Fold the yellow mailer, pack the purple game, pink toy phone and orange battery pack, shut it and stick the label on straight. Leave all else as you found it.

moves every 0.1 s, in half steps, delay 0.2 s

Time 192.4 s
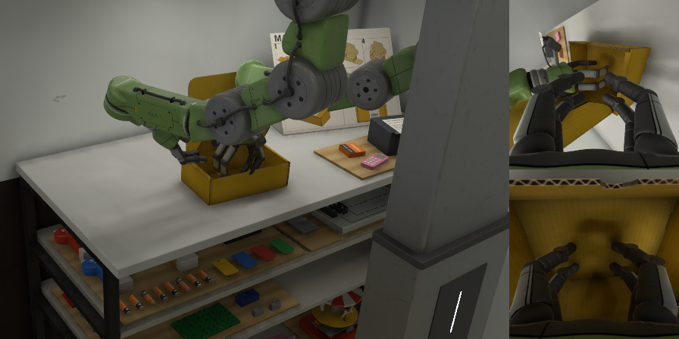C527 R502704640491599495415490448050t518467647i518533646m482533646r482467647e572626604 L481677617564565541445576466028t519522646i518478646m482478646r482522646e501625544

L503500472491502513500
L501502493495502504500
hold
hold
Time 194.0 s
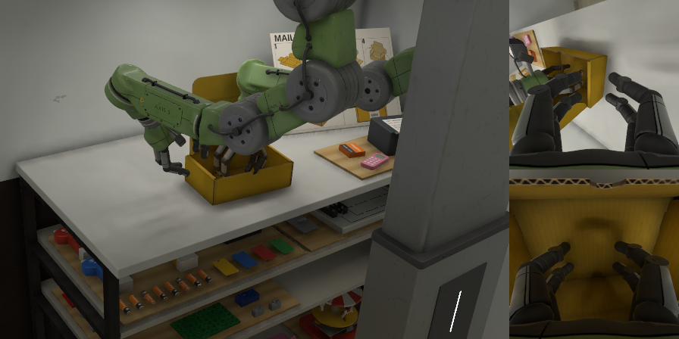C527 R503701640490599493415488448076t519451647i518543646m482542647r482449647e574626603 L470679602546581535431558457049t519533646i518468646m482468647r482532647e506625537

R523428494507498490500t500505500r500508500 L420502431493494528500
R537428485506498489500r500508500 L418504432491492528500
R551438477504498489500 L419506434491492528500
R568460475503500492500 L419504434491494528500
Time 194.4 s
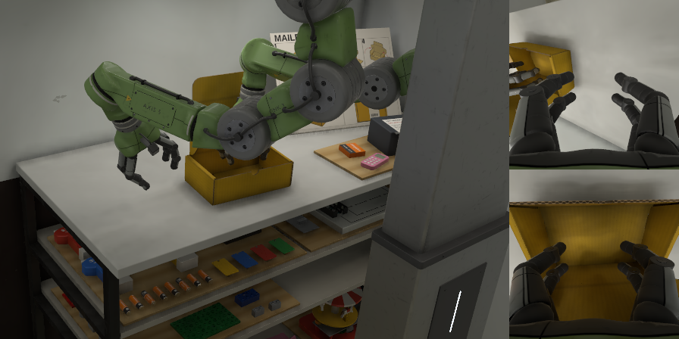C527 R508686638495600497415494447078t519452646i518546646m482546646r482451646e577623600 L451680587527590533424541450059t519537646i518462646m482462646r482538646e504626534

R583484484 L424502430491494528500
R590498509e556516479 L431502422494494525500
R589502536e525514493 L443502414494494520500e496498482
R588502548 L458502405495496513500
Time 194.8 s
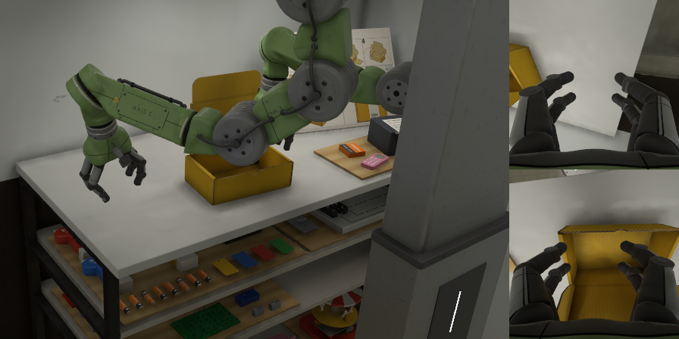C527 R526681637498600499415497447078t519453646i518547646m482546646r482453646e589625594 L432681569507596529420522445059t519538646i518462646m482462646r482538646e502628531

R587502550 L470500397498498510500
R588506548 L484502393
R587502546 L490500392
R579502543 L493498400
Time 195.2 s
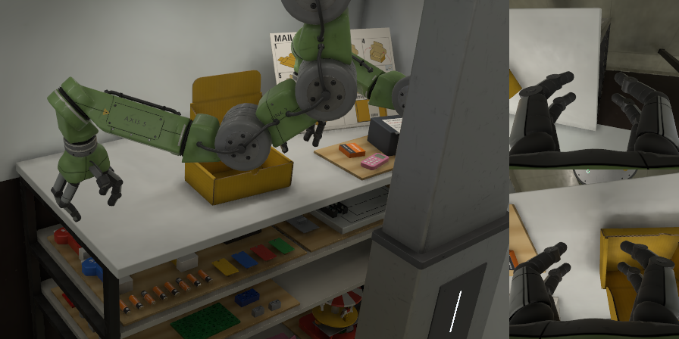C527 R545681648497600498415497447078t519453646i518547646m482546646r482453646e597626592 L426681547501596528420518443059t519537646i518462646m482462646r482538646e502627526

R568502537 L496498416
R540502521 L499500450
R514500507
hold
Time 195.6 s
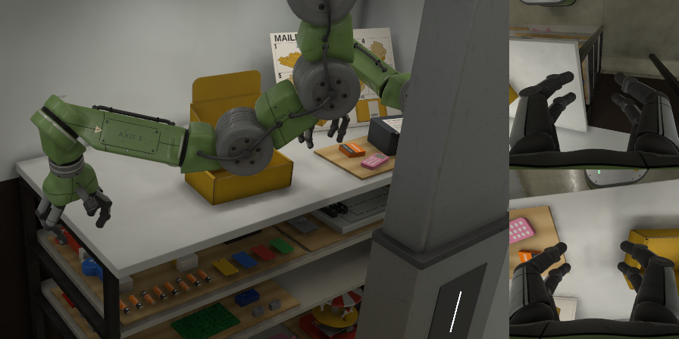C527 R556682654498600498415497447078t519453646i518547646m482546646r482453646e599627591 L425681532501596528420517443059t519537646i518462646m482462646r482538646e501627522

L503498501498500501500
L502498499
B500499499
B497491494
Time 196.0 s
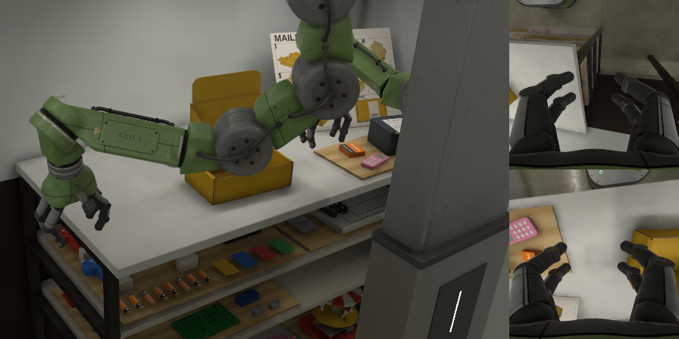C527 R556682654498600499415498447078t519453646i518547646m482546646r482453646e599627591 L425681533501596527419517443059t519537646i518462646m482462646r482538646e501627522

B491477485
B485465477
B483459474
B485462476
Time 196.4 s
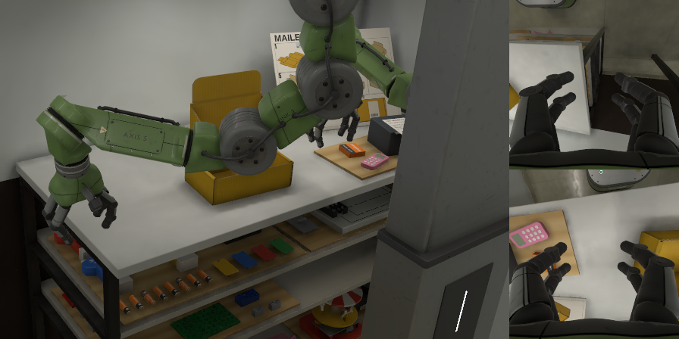C527 R568682657499600499413499450078t519453646i518547646m482546646r482453646e611627592 L432683541503596527417517446059t519537646i518462646m482462646r482538646e510627528

B490473483
hold
hold
hold
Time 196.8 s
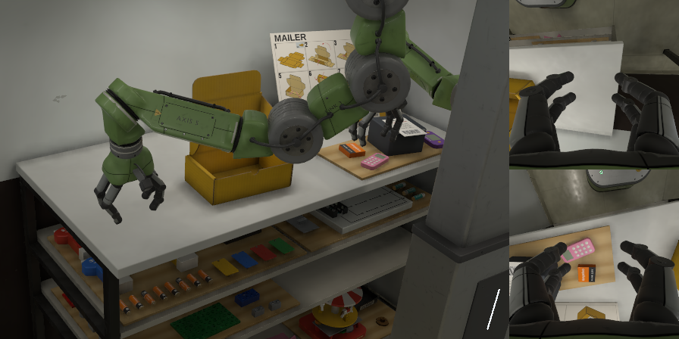C527 R591682662497600499411497455078t519453646i518547646m482546646r482453646e626627594 L449680552502596526414515451059t519537646i518462646m482462646r482538646e521627535

hold
hold
hold
hold
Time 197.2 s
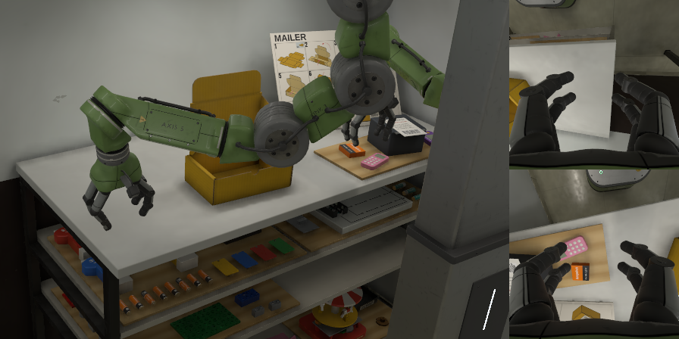C527 R586682661499600499411498455078t519453646i518547646m482546646r482453646e624627594 L444682551504596527415517451059t519537646i518462646m482462646r482538646e520627534

hold
hold
hold
R523498522
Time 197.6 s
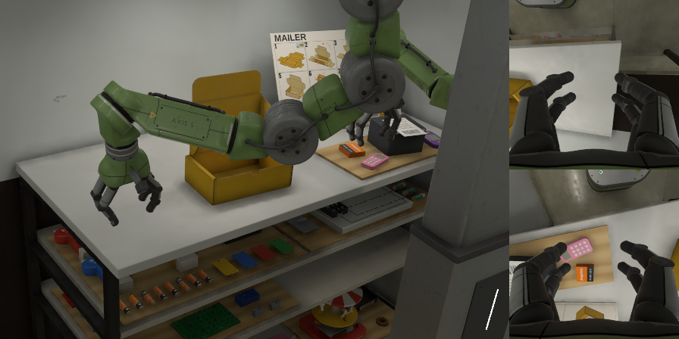C527 R588682661498600499411498455078t519453646i518547646m482546646r482453646e625627594 L446681552503596527415516451059t519537646i518462646m482462646r482538646e521627534

R555498547
R572498561500500500500
R577498566
R576496569
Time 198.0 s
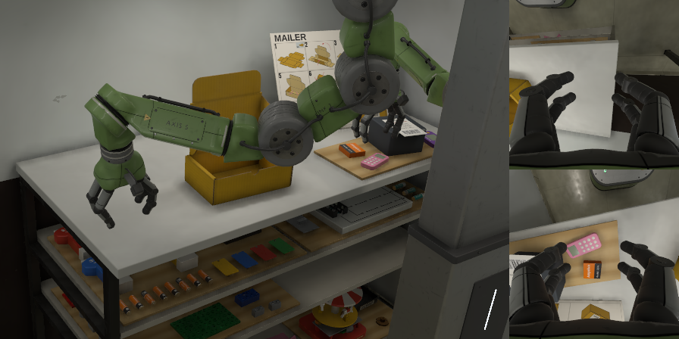C527 R598681671498600499411498454078t519453646i518547646m482546646r482453646e624627598 L446681551503596527415517451059t519537646i518462646m482462646r482538646e521627534

R573496568
R572496566503500497500
R572496566
R575496567
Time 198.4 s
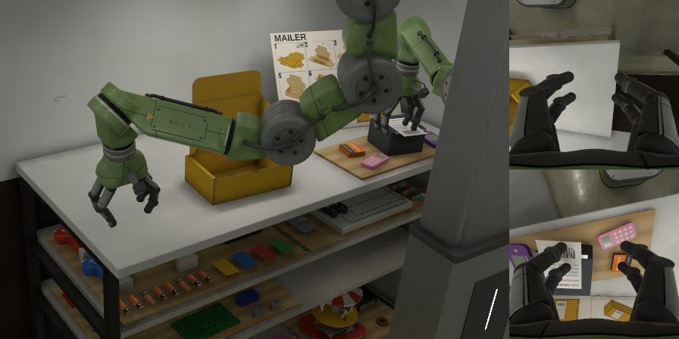C527 R612681684498600499411498454078t519453646i518547646m482546646r482453646e625626609 L446681552503596527415517451059t519537646i518462646m482462646r482538646e521627534

R575496567
R576496569502498499500
R576496569
R573496568
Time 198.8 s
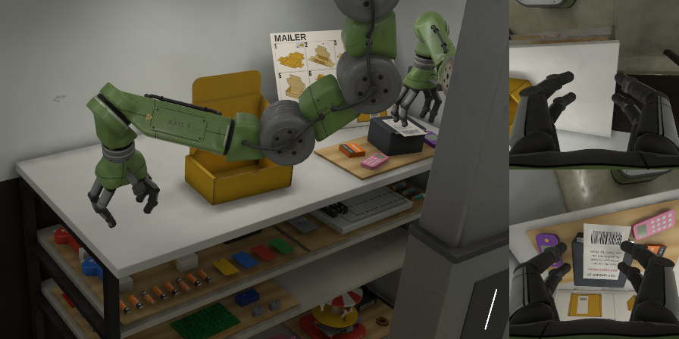C527 R628681699499600499411498454078t519453646i518547646m482546646r482453646e629623623 L446681552503596527415517451059t519537646i518462646m482462646r482538646e521627534

R572496566503500497500
R565496560
R556496549
R533496529
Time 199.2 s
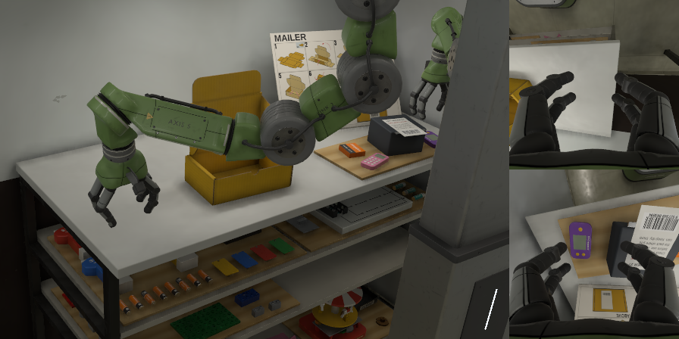C527 R645680715500600499411499454078t519453646i518547646m482546646r482453646e635616638 L446681552503596527415517451059t519537646i518462646m482462646r482538646e521627534

hold
hold
hold
hold
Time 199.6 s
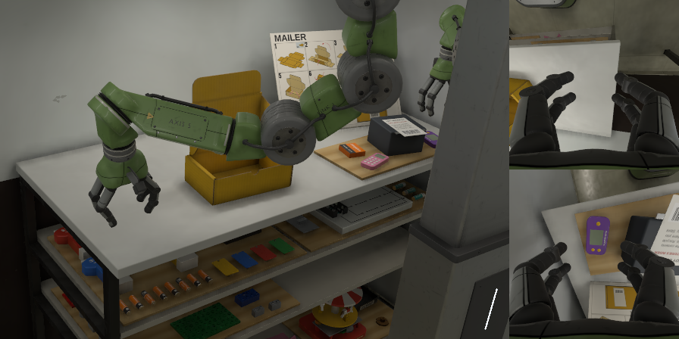C527 R648680718500600500411500454078t519453646i518547646m482546646r482453646e637614641 L446681552503596527415516451059t519537646i518462646m482462646r482538646e521627534

hold
hold
R499500498
hold
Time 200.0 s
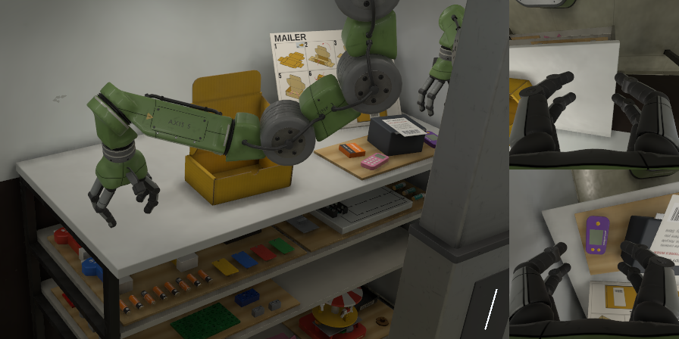C527 R648680718500600500411500454078t519453646i518547646m482546646r482453646e636614641 L446681552503596527415517451059t519537646i518462646m482462646r482538646e521627534

hold
hold
R505532496500506500500
R506564495500512500500
R508572494500514500500
